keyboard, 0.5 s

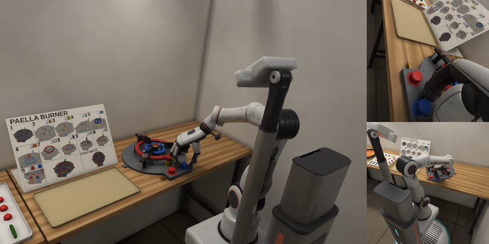R 92 715 1184, 1 100 2, -100 1 -4, 42, tips 21 35 177, 34 98 178, 9 98 178, -14 57 94, -30 55 84. Base. Camera 760, 5 39 92, 99 -12 0

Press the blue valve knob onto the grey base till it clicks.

> r62 x1
